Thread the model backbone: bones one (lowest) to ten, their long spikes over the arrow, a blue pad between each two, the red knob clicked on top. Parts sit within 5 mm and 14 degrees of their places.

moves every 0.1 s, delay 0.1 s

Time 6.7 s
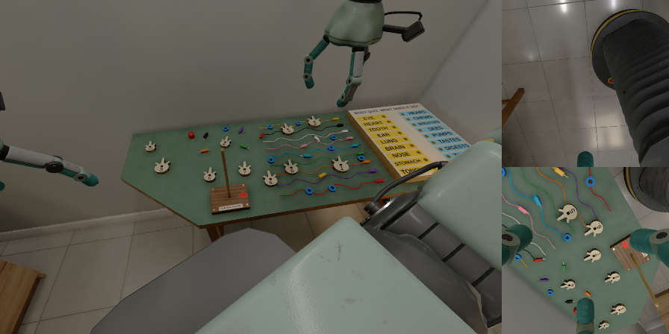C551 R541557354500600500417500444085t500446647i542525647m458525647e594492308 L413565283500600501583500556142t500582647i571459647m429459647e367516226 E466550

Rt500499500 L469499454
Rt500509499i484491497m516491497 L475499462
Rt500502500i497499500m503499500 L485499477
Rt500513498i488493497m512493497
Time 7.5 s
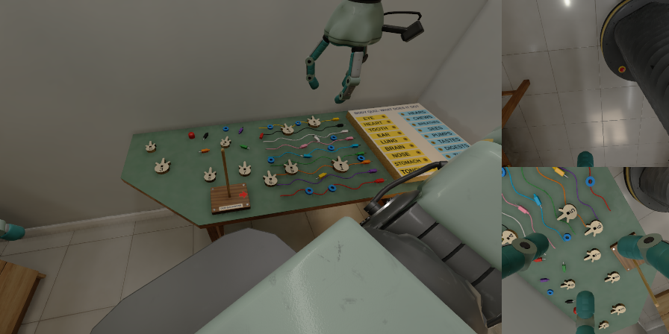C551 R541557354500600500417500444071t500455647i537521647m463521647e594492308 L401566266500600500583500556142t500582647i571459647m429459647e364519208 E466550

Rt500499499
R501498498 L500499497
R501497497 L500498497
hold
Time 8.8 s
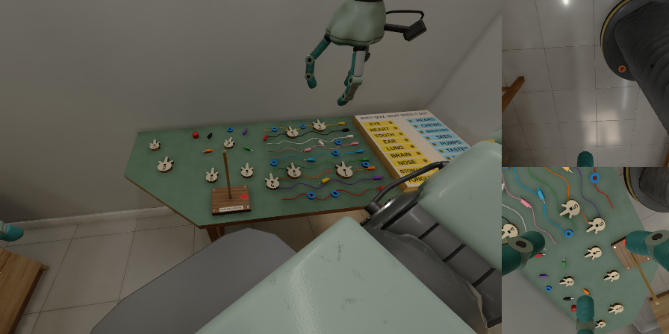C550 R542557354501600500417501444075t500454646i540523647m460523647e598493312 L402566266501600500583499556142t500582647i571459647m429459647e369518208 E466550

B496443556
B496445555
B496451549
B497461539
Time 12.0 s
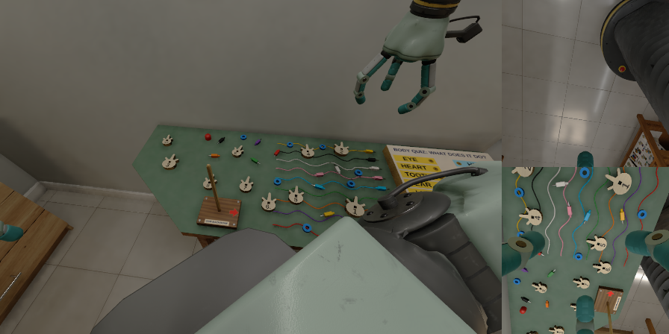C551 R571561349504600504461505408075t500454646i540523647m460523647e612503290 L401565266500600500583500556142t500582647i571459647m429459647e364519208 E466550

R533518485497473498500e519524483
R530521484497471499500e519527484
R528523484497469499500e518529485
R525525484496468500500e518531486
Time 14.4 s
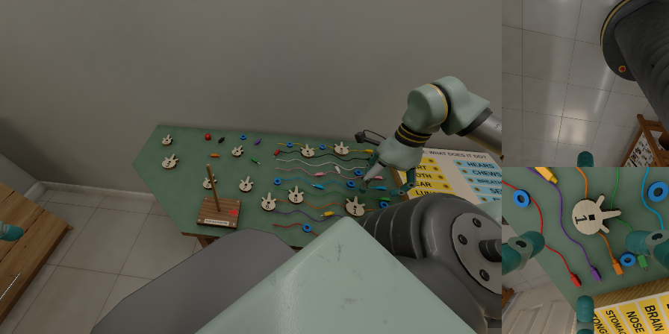C551 R581616331494599489586511550075t500454646i540523647m460523647e627568283 L401565266500600500583500556142t500582647i571459647m429459647e364519208 E466550

R491506500501483502500e497510507
R492504500502486502500e497509505
R494503500501489502500e498507504
R495502500501492501500e499505503
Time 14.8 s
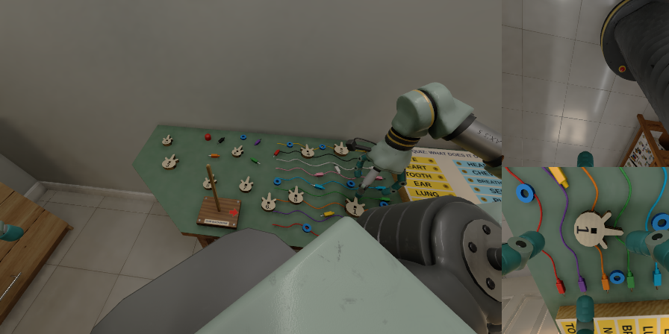C551 R578618332494599489575512565075t500454646i540523647m460523647e626571285 L401565266500600500583500556142t500582647i571459647m429459647e364519208 E466550

Re499504503
hold
hold
R500498498500500500500
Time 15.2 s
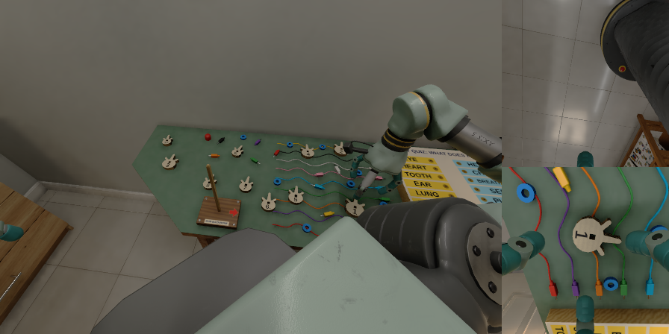C551 R576619332494599490570512570075t500454646i540523647m460523647e626572286 L401565266500600500583500556142t500582647i571459647m429459647e364519208 E466550

hold
hold
R501508494500496501500
R502518490500492501500
R503529485500488502500
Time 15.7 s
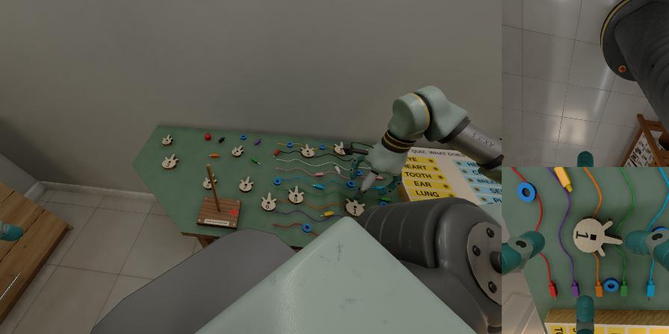C551 R577622331493599489567512573075t500454646i540523647m460523647e626573284 L401565266500600500583500556142t500582647i571459647m429459647e364519208 E466550

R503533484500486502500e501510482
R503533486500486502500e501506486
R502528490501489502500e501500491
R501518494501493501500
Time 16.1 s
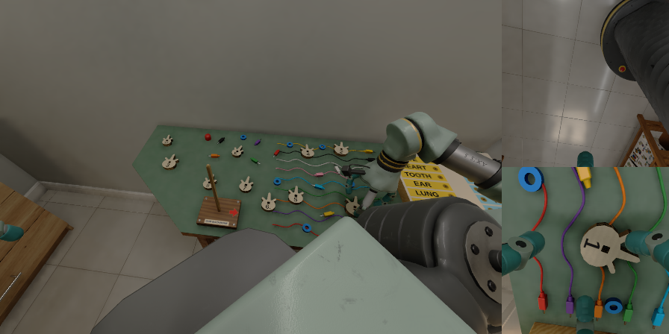C551 R578634326493599488553514583075t500454646i540523647m460523647e626575279 L401565266500600500583500556142t500582647i571459647m429459647e363519208 E466550

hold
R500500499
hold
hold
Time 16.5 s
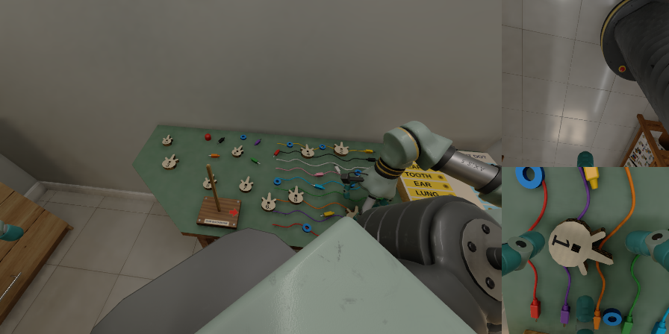C551 R578636326493599488551514585075t500454646i540523647m460523647e627574278 L401565266500600500583500556142t500582647i571459647m429459647e364519208 E466550

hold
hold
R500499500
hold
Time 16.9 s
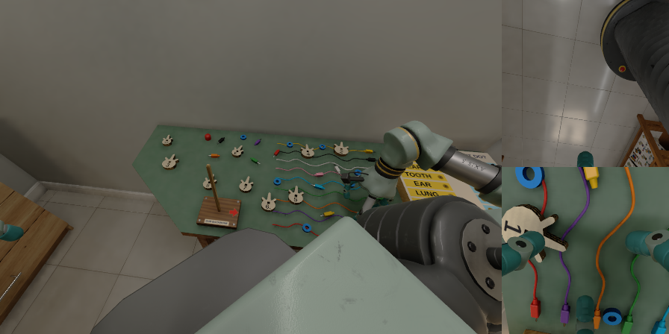C551 R578636326493599488551514585075t500454646i540523647m460523647e626574278 L401565266500600500583500556142t500582647i571459647m429459647e364519208 E466550

hold
hold
R496498487498503502500
R492498474495506504500
R488499460492508505500e500509476
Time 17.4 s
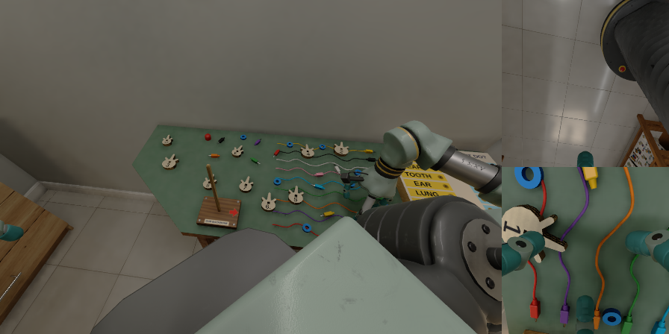C551 R577636324491599487553516584075t500454646i540523647m460523647e627575276 L401565266500600500583500556142t500582647i571459647m429459647e364519208 E466550

R486499454492509506500e498512470
R486499455494507504500e498511469
R488498461e499506472
R492498475
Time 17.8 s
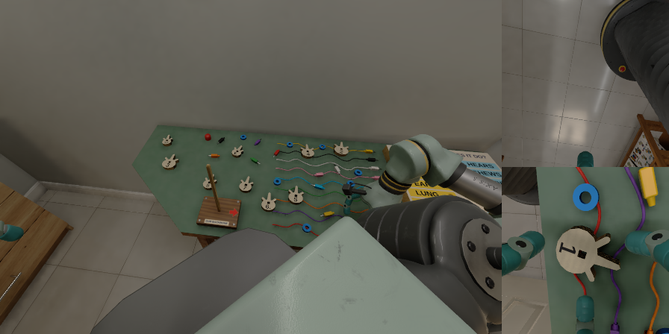C551 R572636308484597480559526576075t500454646i540523647m460523647e626578265 L401565266500600500583500556142t500582647i571459647m429459647e363519208 E466550

hold
hold
hold
hold
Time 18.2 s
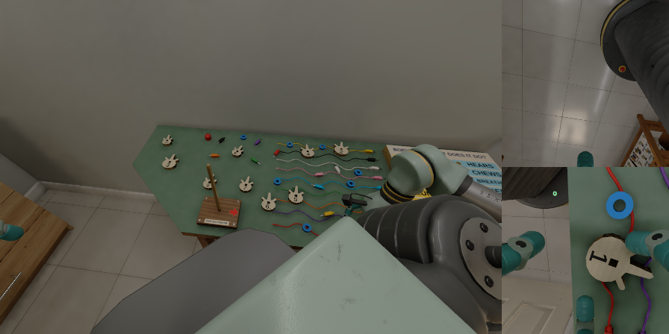C551 R570636304484597480559526576075t500454646i540523647m460523647e626578263 L401565266500600500583500556142t500582647i571459647m429459647e364519208 E466550

R500507499e501498502
R500515499e501496504
R500520499
R501519499
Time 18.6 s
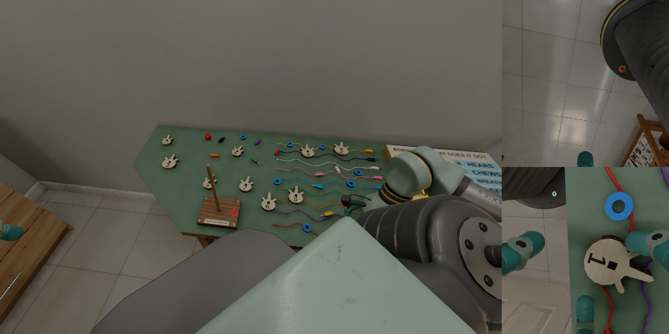C551 R570639304484597479559526576075t500454646i540523647m460523647e626577264 L401565266500600500583500556142t500582647i571459647m429459647e364519208 E466550

R501514499
R501509499t500504498i496498497m504498497e500500502
R500505499t500509493i489494488m511494488e501498502
Rt500512488
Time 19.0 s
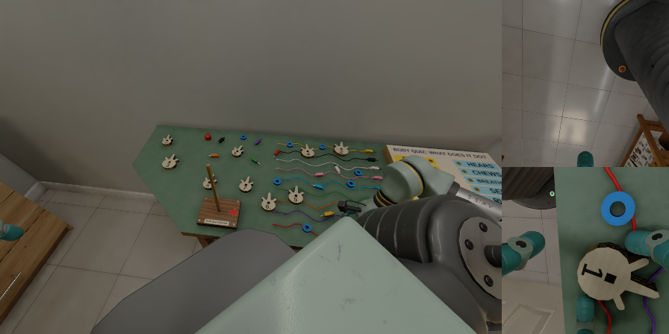C551 R570645304484597479559526576070t500456645i537521645m463521645e626578264 L401565266500600500583500556142t500582647i571459647m429459647e364519208 E466550

R500501498t500508496i498499500m502499500
R500501498t500501503i496499504m504499504
hold
Rt500501500i493497498m507497498
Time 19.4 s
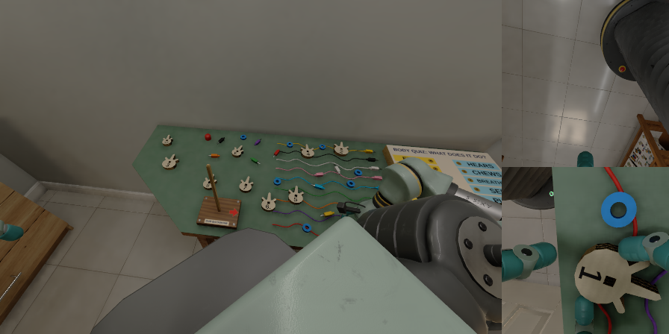C551 R570646304484597479559526576058t500465641i534518642m466518642e626578264 L401565266500600500583500556142t500582647i571459647m429459647e364519208 E466550

hold
hold
hold
Ri494499498m506499498
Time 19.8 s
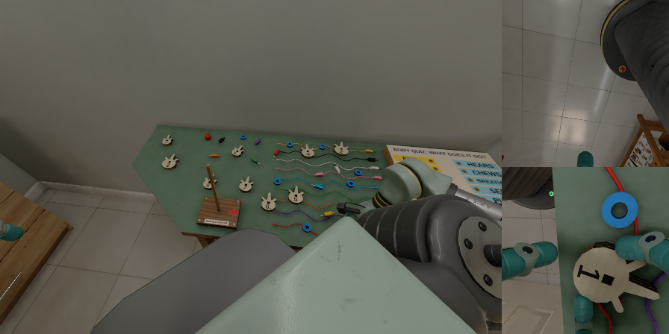C551 R570646304484597479559526576055t500467639i533516641m467517641e626578264 L401565266500600500583500556142t500582647i571459647m429459647e364519208 E466550

hold
hold
hold
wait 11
R501489511
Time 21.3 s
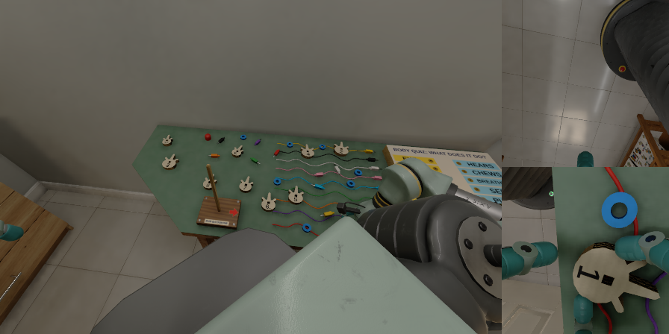C551 R570646304484597479559526576056t500466639i533516640m467517641e626578264 L401565266500600500583500556142t500582647i571459647m429459647e364519208 E466550

R501479524
R500467538e501489539
R497460544e499488546
R492455547e497486551
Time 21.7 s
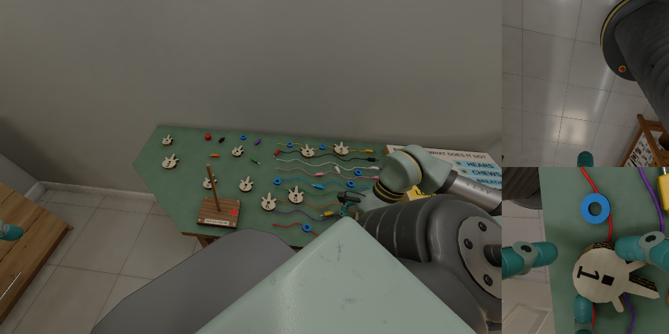C550 R571638313484597479559526576056t500466639i533516640m467517641e627574275 L401565266500600500583500556142t500582647i571459647m429459647e363519208 E466550

R486453546e494483555
R480452542500504500500e491484554
R475452538501509499500e488484552
R469452534501516498500e485483551
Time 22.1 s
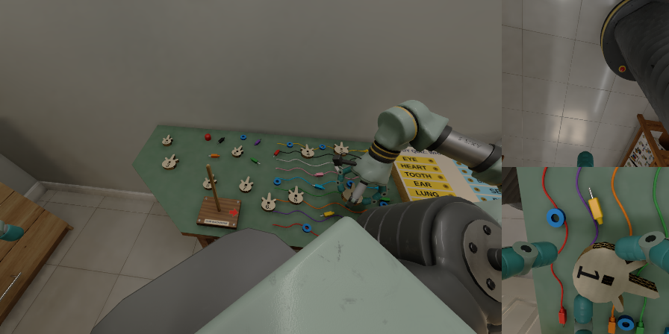C551 R565621330484597480561526574056t500466639i533516640m467517641e624569294 L401565266500600500583500556142t500582647i571459647m429459647e364519208 E466550

R464453530501520498500e482483550
R458454525501522498500
R454456519501522498500
R450459513502522498500
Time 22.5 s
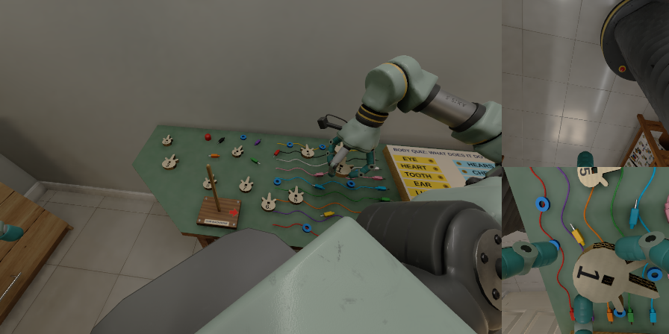C551 R552605341482597485578523558056t500466639i533516640m467517641e617561312 L401565266500600500583500556142t500582647i571459647m429459647e364519208 E466550

R447461508501523499500
R444464503501523499500
R441467498501523500500
R440470493501523500500
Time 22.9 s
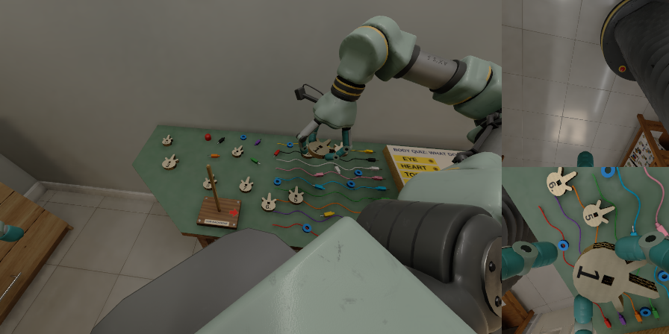C551 R533592344482598492592520534056t500466639i533516640m467517641e606546327 L401565266500600500583500556142t500582647i571459647m429459647e364519207 E466550

R439473488501523501500
R439477484500523501500e451459532
R438480480500523502500e446460529
R439484476500523502500e442462526
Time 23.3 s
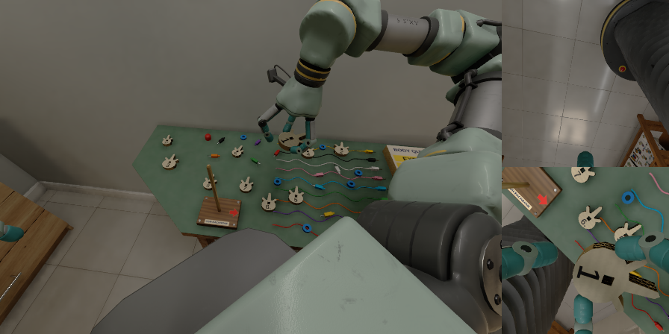C551 R513583341481598498598520510056t500466639i533516640m467517641e594534337 L401565266500600500583500556142t500582647i571459647m429459647e364519207 E466550

R439486473500523502500
R441489470500523503500
R443492468500522503500
R450495469500520503500
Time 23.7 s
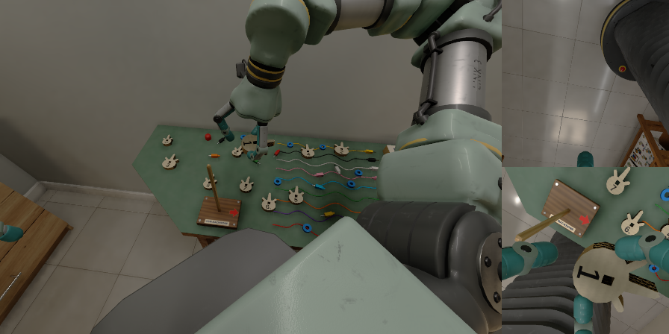C551 R489578331479598505595522479055t500466639i533516640m467517641e566518347 L401565266500600500583500556142t500582647i571459647m429459647e364519207 E466550

R459496473500517503500
R475498483
R490498492500505502500
hold
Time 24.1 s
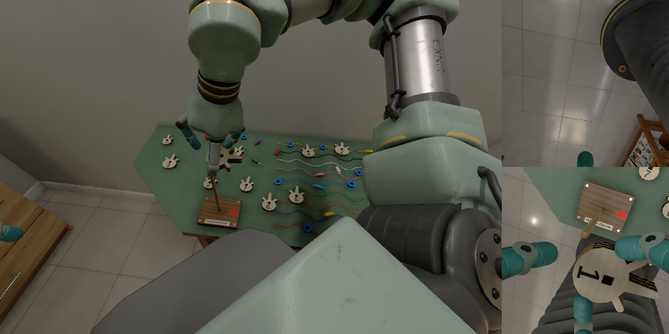C551 R475577323478597509590524462055t500466639i533516640m467517641e551514349 L401565266500600500583500556142t500582647i571459647m429459647e365519207 E466550

hold
hold
hold
hold
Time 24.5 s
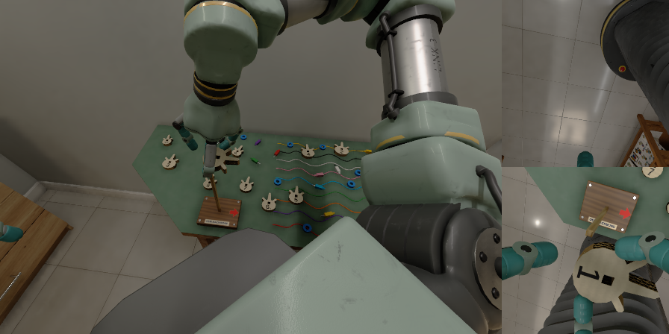C551 R475577323477597509589525462055t500466639i533516640m467517641e551514349 L401565266500600500583500556142t500582647i571459647m429459647e364519207 E466550

hold
hold
hold
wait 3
R486504510499500498500e485499501
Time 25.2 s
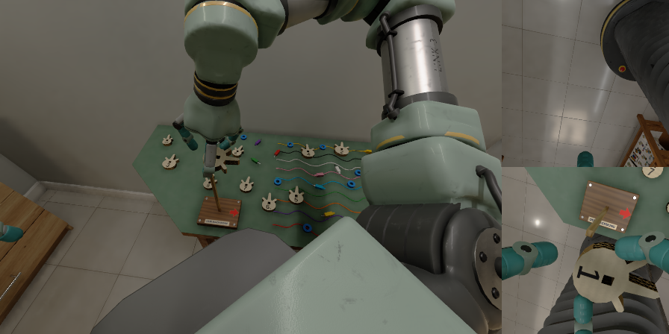C551 R475577323477597509589525462055t500466639i533516640m467517641e551514349 L401565266500600500583500556142t500582647i571459647m429459647e364519207 E466550

R474508518498501496500
R475511517
R488510508
R498511501
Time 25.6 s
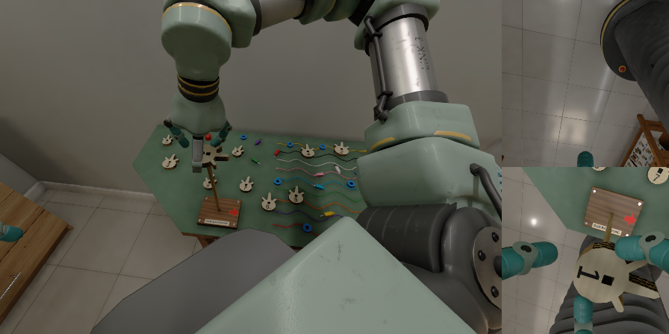C551 R468580328481598507590520460055t500466639i533516640m467517641e544515350 L401565266500600500583500556142t500582647i571459647m429459647e364519207 E466550

R502512499
R502511499
R501509500
R501507499
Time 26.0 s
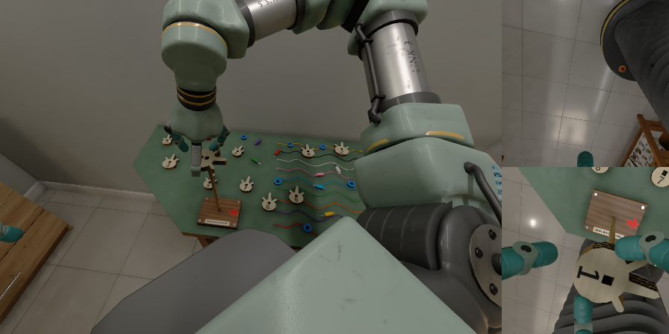C551 R468584329481598508589521460055t500466639i533516640m467517641e543517351 L401565265500600500583500556142t500582647i571459647m429459647e364519207 E466550

R501505499
R501504499
R501504499
R501506499
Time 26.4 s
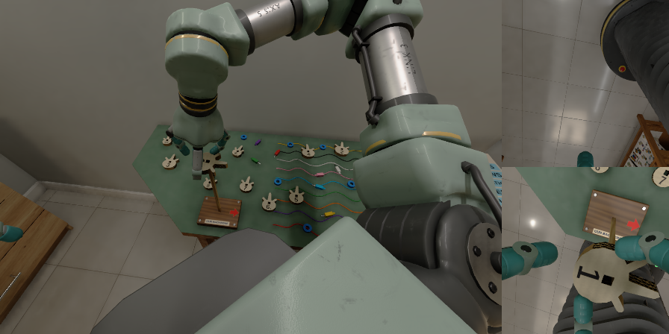C551 R468587328481598508589521460055t500466639i533516640m467517641e543519351 L401565265500600500583500556142t500582647i571459647m429459647e364519207 E466550

R501508499
R501511500499500497500
R500513500498500494500
R499514500495500489500
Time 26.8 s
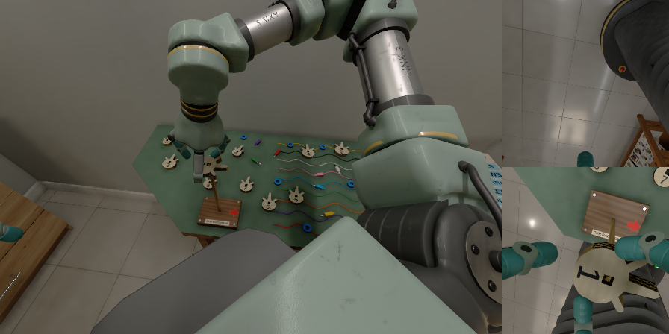C551 R468590329483598507590519460055t500466639i533516640m467517641e541520352 L401565266500600500583500556142t500582647i571459647m429459647e364519207 E466550

R499515500493500484500
R499515500492500481500
R499515500492500480500
R499515500492500481500
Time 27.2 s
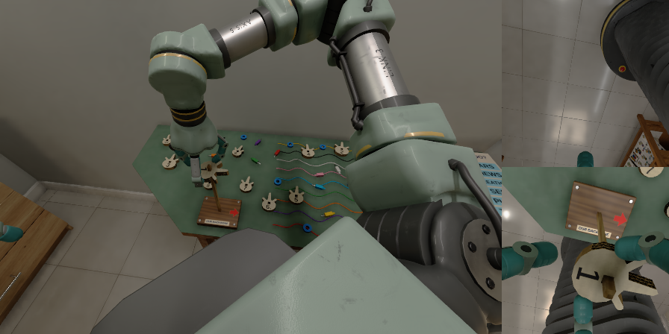C551 R468596329502600498591497460055t500466639i533516640m467517640e529522352 L401565266500600500583500556142t500582647i571459647m429459647e364519207 E466550

R500515500491500481500
R500515500491500481500
R500518499492500482500
R500530499495499488500
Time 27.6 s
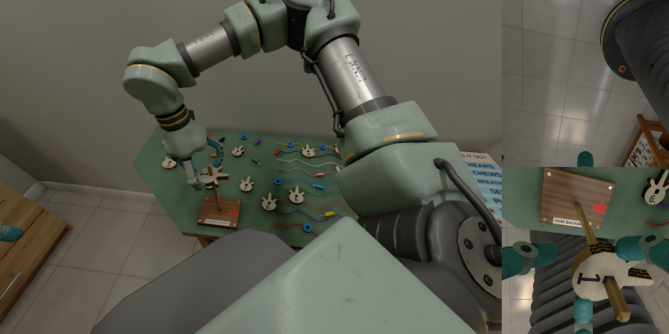C551 R468602329526596487587471461055t500466639i533516640m467517640e516525351 L401565265500600500583500556142t500582647i571459647m429459647e364518207 E466550

R501544499498499494500
R502554500
R502557499
R502557500
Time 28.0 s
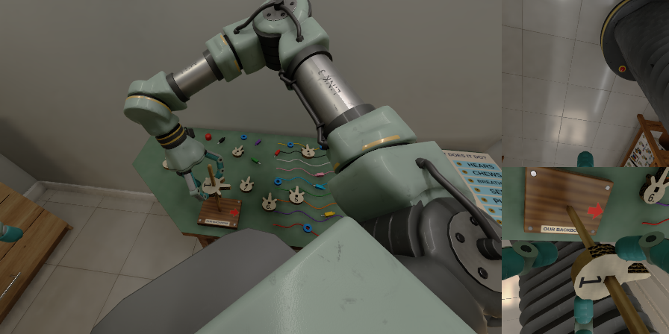C551 R468618328535592484585462463055t500466639i533516640m467517640e511537352 L401565265500600500583500556142t500582647i571459647m429459647e365519207 E466550

R501554499
R501542499
R501527499
R501512500t500497502i497501501m503501501
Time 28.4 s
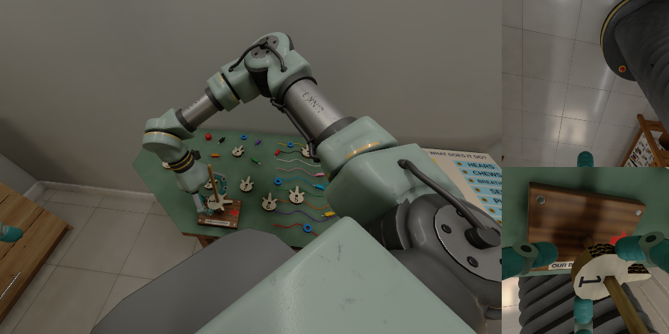C551 R468636328535592484585462463055t500466639i533516640m467517640e508548352 L401565265500600500583500556142t500582647i571459647m429459647e365518207 E466550

Rt500492505i502504504m498504504
Rt500490506i506506506m494506506
R502499499t500492505i506506505m494505505
hold
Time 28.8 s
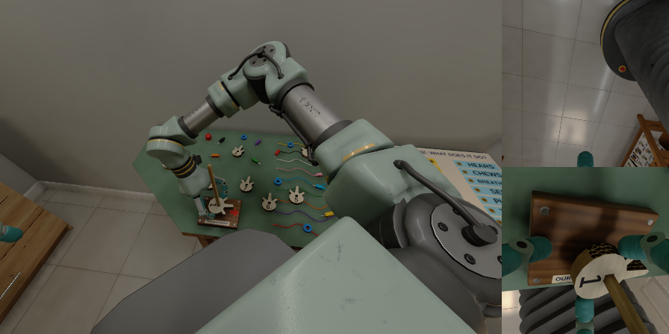C551 R468638328534593485585462463069t500458645i537521645m463521645e508549352 L401565265500600500583500556142t500582647i571459647m429459647e364519207 E466550

Ri501501501
Rt500496501
hold
Rt500495501
Rt500494501
hold
Rt500493501
hold
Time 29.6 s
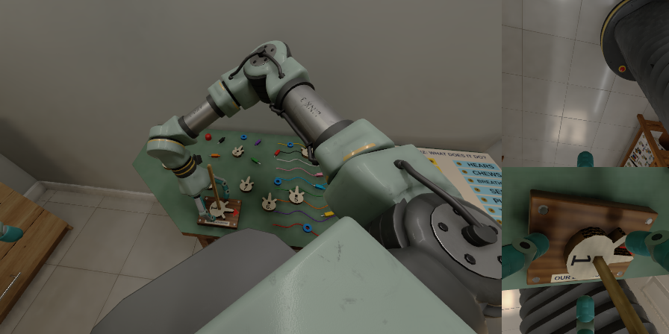C551 R468638328534593485585463463073t500457646i539523647m460523647e508549352 L401565265500600500583500556142t500582647i571459647m429459647e364519207 E466550

R500498501t500492501
R495487504500501500500
R490473510501504500500t500492501
R490460518504510500500t500499500
R495454525507516500500t500504499
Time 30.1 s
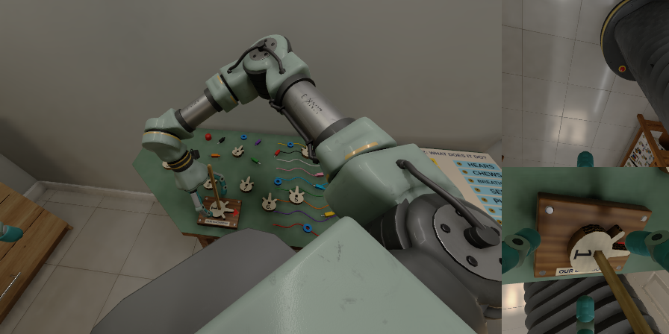C551 R465631331533593485583463458078t500450647i539523647m460523647e508544352 L401565265500600500583500556142t500582647i571459647m429459647e365519207 E466550

R506457533508520501500
R517463538509521501500i496498497m504498497
R528472541508522501500t500508494i490494487m511494488
R535480542508522501500t500512490i489494486m511494487
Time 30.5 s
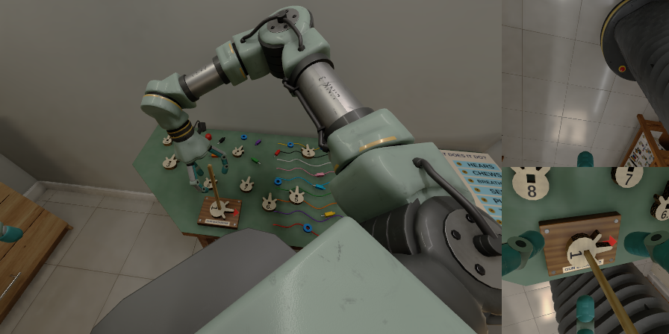C551 R469617345528595487570470435067t500456645i534520643m465520643e518534354 L401565265500600500583500556142t500582647i571459647m429459647e365519207 E466550

R540488541508522501500t500512488i490494490m510494490
R543493540508522501500t500512491i497498496m503498495
R545496538508522501500i497498499m503498498
R546499537508522501500i497498499m503498499
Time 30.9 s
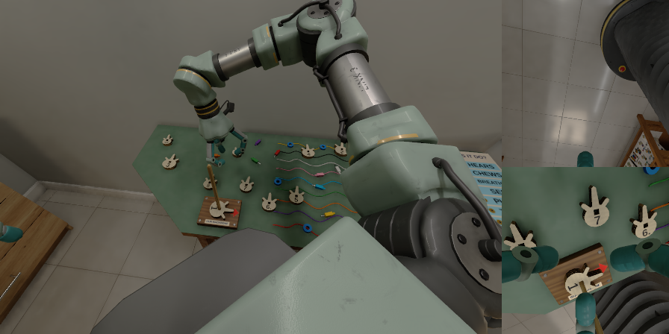C551 R484614359523597489549478415043t500472633i526515633m474515633e536532355 L401565265500600500583500556142t500582647i571459647m429459647e364519207 E466550

R547502535507522501500t500498505i496498499m504498499e541502500
R548504533507522501500t500492505i498499500m502499500
R548506532506522502500t500501499i500500501m499500500
R548507531506522502500i500500501m500500501
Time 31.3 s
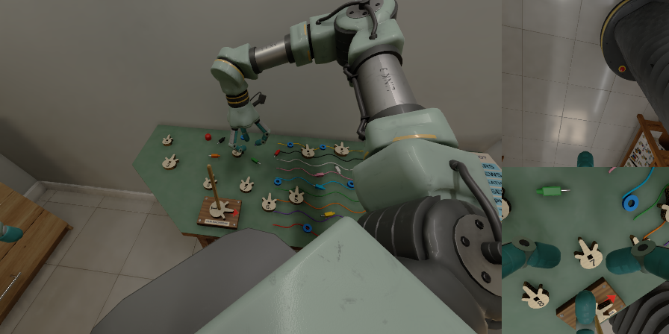C551 R501616372519598491523486404041t500468637i523513632m477513632e552533355 L401565265500600500583500556142t500582647i571459647m429459647e364519207 E466550

R549508531506522502500
R550509529506522502500e540517493
R550511528506522502500e538519492
R550512526505523502500
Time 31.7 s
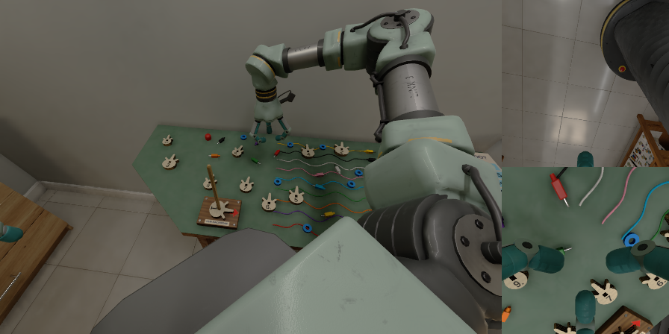C551 R518619383513599493496494400038t500473633i523513633m477513633e567538352 L401565265500600500583500556142t500582647i571459647m429459647e364519207 E466550

R551512525505523502500
R551513524505523502500
R552514523505522503500
R552515521504522503500
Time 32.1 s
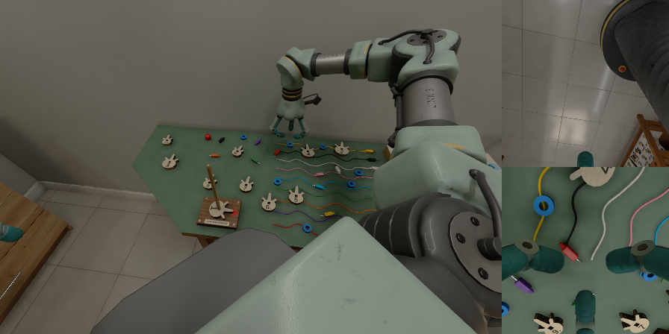C551 R536625393509600496468499405038t500473633i523513633m477513633e579544348 L401565265500600500583500556142t500582647i571459647m429459647e364519207 E466550

R552515519504523503500
R552516516504523503500
R553517513504523503500
R552518509503522503500
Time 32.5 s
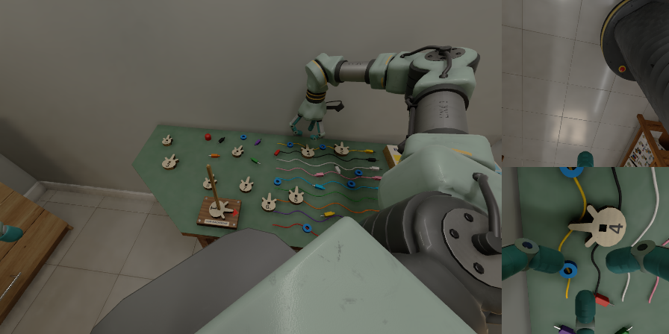C551 R555631399504600498442501419038t500473633i523513633m477513633e588549343 L401565265500600500583500556142t500582647i571459647m429459647e364519207 E466550

R547517503502520503500
R539514499502516503500
R524507498502510502500
R510502498
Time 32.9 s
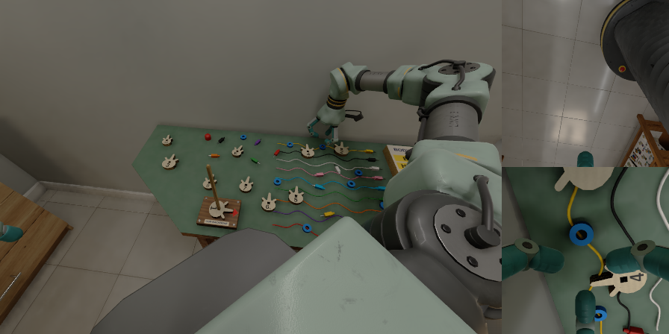C551 R570637400500600500426500433038t500473633i523513633m477513633e594553339 L401565266500600500583500556142t500582647i571459647m429459647e364519207 E466550

hold
R500498498500500499500
hold
R500498499
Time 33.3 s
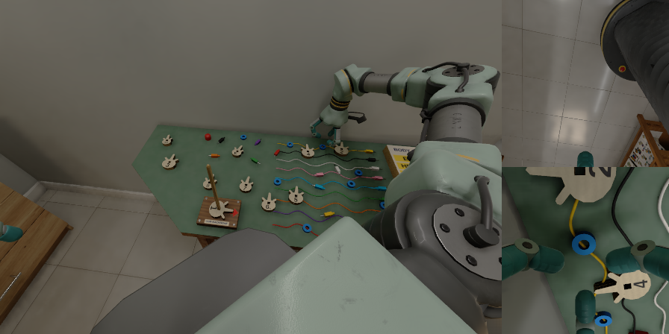C551 R570637400500600500425500433038t500473633i523513633m477513633e595553339 L401565266500600500583500556142t500582647i571459647m429459647e364519207 E466550

hold
R500501499
R501514499
R501527499
R501531499
